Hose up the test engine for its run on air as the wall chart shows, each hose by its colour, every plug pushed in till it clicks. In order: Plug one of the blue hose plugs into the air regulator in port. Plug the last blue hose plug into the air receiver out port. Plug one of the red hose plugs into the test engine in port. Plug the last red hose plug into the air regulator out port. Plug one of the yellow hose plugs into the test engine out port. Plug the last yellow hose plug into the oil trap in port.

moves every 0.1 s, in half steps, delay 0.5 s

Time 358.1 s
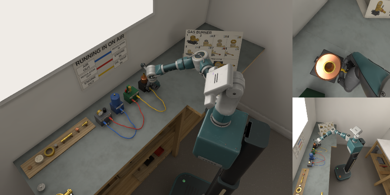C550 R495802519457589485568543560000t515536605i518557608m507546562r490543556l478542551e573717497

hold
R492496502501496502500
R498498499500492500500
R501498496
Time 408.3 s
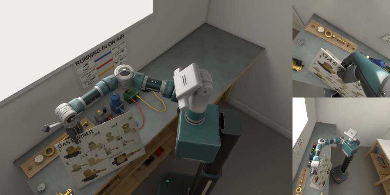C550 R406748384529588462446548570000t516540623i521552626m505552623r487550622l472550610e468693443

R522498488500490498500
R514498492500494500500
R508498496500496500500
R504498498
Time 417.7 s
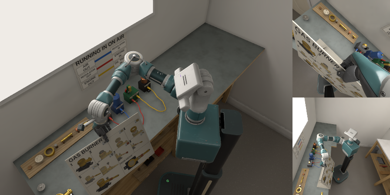C550 R441744386539583461438555556000t516540624i521553626m503550624r488548621l473548608e478690464

R448494527500498500500
R450500527
R456500523
R466500517500498500500
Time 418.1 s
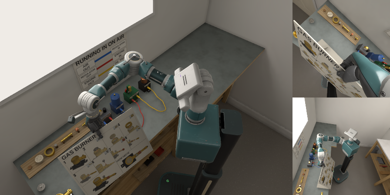C550 R433737388543579457439561551000t516540624i521553626m503550624r488547621l473548608e478689463

R484498508
hold
R502496498
hold
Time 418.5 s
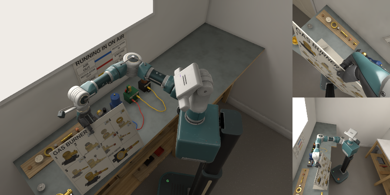C550 R422736394544579458438561550000t516540624i521553626m504551624r487548621l473548608e476690461

hold
hold
R502500498
R502502498498496502500
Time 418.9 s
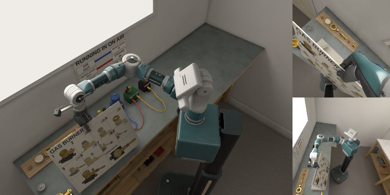C550 R420736395544579458438561550000t516540624i521553626m504551624r487548621l473548608e476690460

R500506498496492502500t503540476
R500506498496490502500
R498508498496490502500
R500508498496490504500
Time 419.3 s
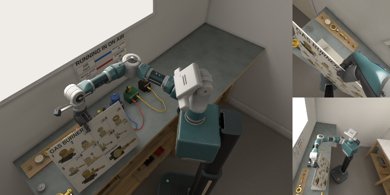C550 R419736395544580458438560550000t516540624i521553626m504551624r487548621l473548608e476690460

R500512500496492502500
R500514500498494502500
R500520498
R502524496e500510502
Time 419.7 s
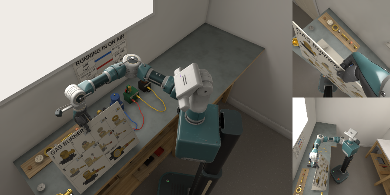C550 R419738395545579459434561544000t516540624i521553626m504551624r487548621l473548608e476692461

R504528496e500510502
R502524498e500512502
R502514500e500506500
Re500504500
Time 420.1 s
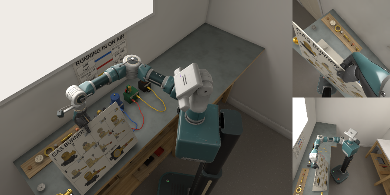C550 R419741396546579460430560540000t516540624i521553626m504551624r487548621l473548608e476694462

R502498498
hold
hold
Rt502540476i497472486m500494497r501498499
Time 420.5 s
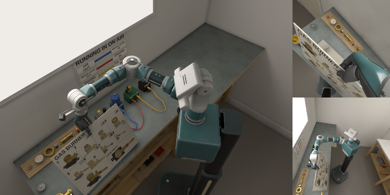C550 R419747395546579460431560540000t516540624i521553626m504550624r488547620l473548608e476696462

hold
hold
R504502496
R506504496
R508506496
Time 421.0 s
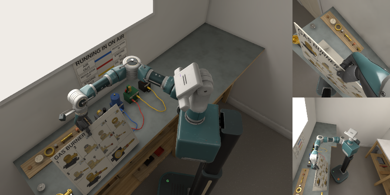C550 R419747396546579460431560540000t516540624i521553626m504550624r488547620l473548608e476696462

R508506496
R512506500t501540476r500499499
R516506504
R518504510
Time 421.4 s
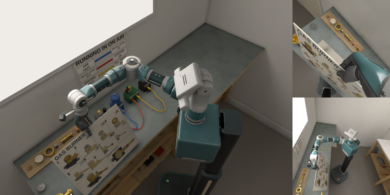C550 R419747395546579460431560540000t516540624i522552626m504550624r488547621l473548608e476696463

R522502516
R522502520
R522502518
R518502516
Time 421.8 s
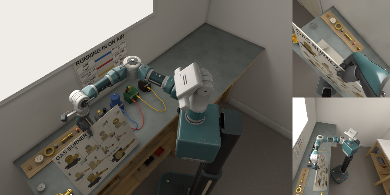C550 R421748396546580460430560540000t516540624i522552626m504550624r488548620l473548608e477697464

R514502512
R510502506
hold
hold
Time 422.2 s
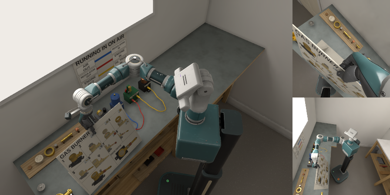C550 R425748399546579460430560540000t516540624i522552626m504550624r488548620l473548608e480697469

Rr500499500
hold
hold
R502498498
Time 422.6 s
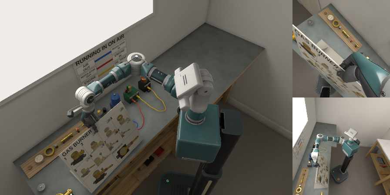C550 R426748401546579460430560540000t516540624i522552626m504550624r488548620l473548608e481697470

hold
hold
hold
R502498498
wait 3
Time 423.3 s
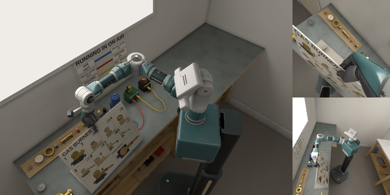C550 R426748401546579460431560540000t516540624i522552626m504550624r488548621l473548608e481697470

R502500498t499530485i497480491m501496498
R504504498t499509497i499494498m500499500r500499500
R504506500t500499500i500501500m500501500r500501500l500501500
Rt500499500i500502500m500502500r500502500l500502500
Rt499500499i500502500m500503500r500503500l500503500
Rt499499499i500503500m500503500r500503500l500503500
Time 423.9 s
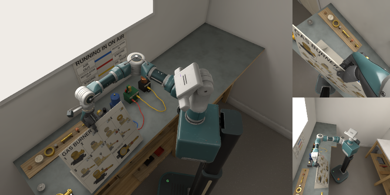C550 R426748401546579460431560540000t516540624i522552626m504550624r488548621l473548608e481697470

Rt499495499i500508499m500506500r500509500l499508500
Rt499488500i499514500m500512501r500513500l499515501
Rt499485500i499515499m500515501r500517501l500520501
Rt499486501i499513500m500516501l500516501
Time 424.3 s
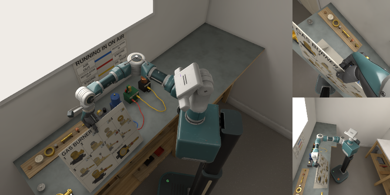C550 R426748401546579460431560540002t517536625i522554626m504552624r488550621l473550608e481697470

Rt499492500m500510500r500511500l500511500
Rt500498500r500507500
hold
hold
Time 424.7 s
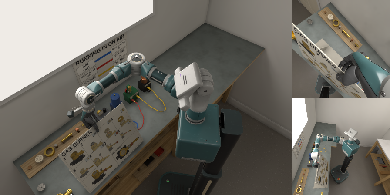C550 R426748401546579460431560540020t516528624i521565626m504561625r488561621l472562609e481697470

hold
hold
R502498498
hold
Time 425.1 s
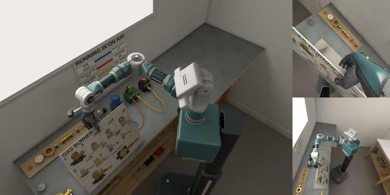C550 R426748401546579460431560539040t515519624i521574626m504574625r488575622l472576609e481697470

R500494500
R494480506
R486464512
R478444518
R480428516
R504422492
R533426465
R555434443
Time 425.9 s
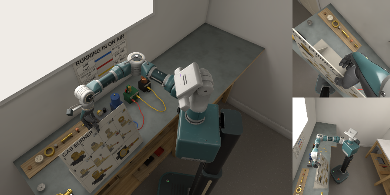C550 R424745403546579460431560540040t515519624i521574626m504574625r488575622l472576609e481695470

R565444435
R565452437
R561456441
R549464451e500472486
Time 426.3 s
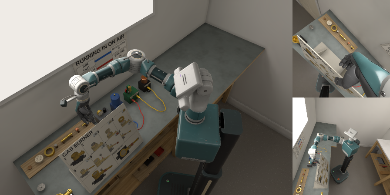C550 R424729402546579460431560540040t515519624i521574626m504574625r488575622l472576609e481689468

R537472463
R520486480
hold
R502500498
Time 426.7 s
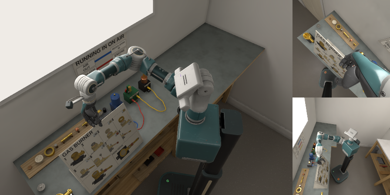C550 R438719389546579460431560540040t515519624i521574626m504574625r488575622l472576609e481682466

hold
R508500492
R528500472
R549498451
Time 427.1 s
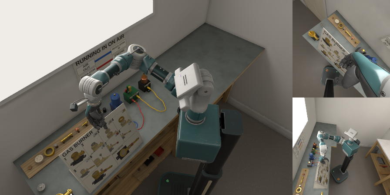C550 R442715385546579460431560540040t515519624i521574626m504574625r488575622l472576609e481679464

R567498431
R577498421
R579498421
R575500427
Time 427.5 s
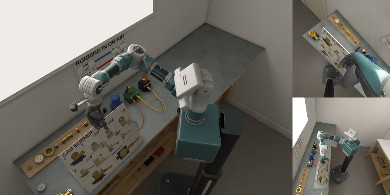C550 R445715383546579460431560540040t515519624i521574626m504574625r488575622l472576609e481679464

R561500441
R545500455e494480472
R524500476e498488484
R510500490
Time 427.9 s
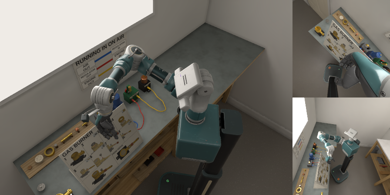C550 R460715368546579460431560540040t515519624i521574626m504574625r488575622l472576609e478675457

hold
hold
hold
hold
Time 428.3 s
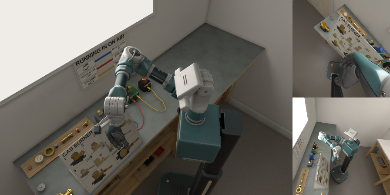C550 R470715359546579460431560540040t515519624i521574626m504574625r488575622l472576609e477672450

hold
R500500496
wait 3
B499501500
B491506500
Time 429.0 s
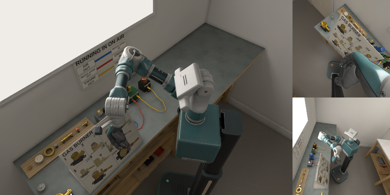C550 R470715359546579460431560540040t515519624i521574626m504574625r488575622l472576609e477672450

B478515500
R508498492 B468522500
B466523501
B473517501
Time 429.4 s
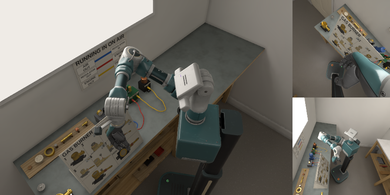C550 R470715359546579460431560540040t515519624i521574626m504574625r488575622l472576609e477672450

B487508500
hold
hold
hold
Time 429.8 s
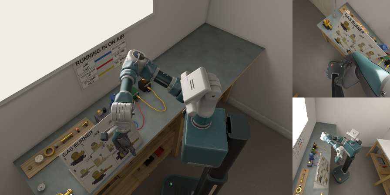C550 R480715349546579460431560540040t515519624i521574626m504574625r488575622l472576609e486671440

hold
hold
hold
hold
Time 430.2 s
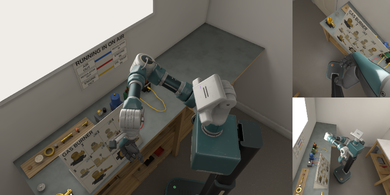C550 R482715347546579460431560540040t515519624i521574626m504574625r488575622l472576609e489672438

hold
hold
hold
hold
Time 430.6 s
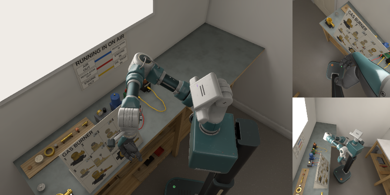C550 R483715347546579460431560540040t515519624i521574626m504574625r488575622l472576609e489672438

hold
hold
hold
hold
hold
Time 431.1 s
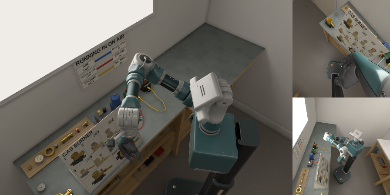C550 R482715347546579460431560540040t515519624i521574626m504574625r488575622l472576609e489672438

hold
hold
hold
hold
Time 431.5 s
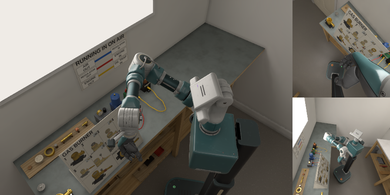C550 R482715347546579460431560540040t515519624i521574626m504574625r488575622l472576609e489672438

hold
hold
hold
hold
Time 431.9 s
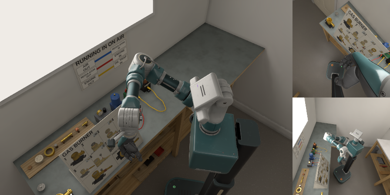C550 R482715347546579460431560540040t515519624i521574626m504574625r488575622l472576609e489672438

done
